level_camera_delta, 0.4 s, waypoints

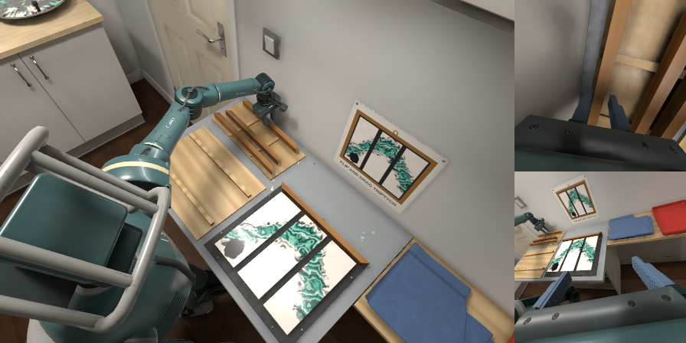R 65 652 -166, 46 48 75, 81 12 -58, 110. L 45 900 864, 11 99 8, -78 14 -61, 30. Base. Camera 958, 0 83 56, 100 1 0

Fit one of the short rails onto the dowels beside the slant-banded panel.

R500500500 L502510500 B500500500
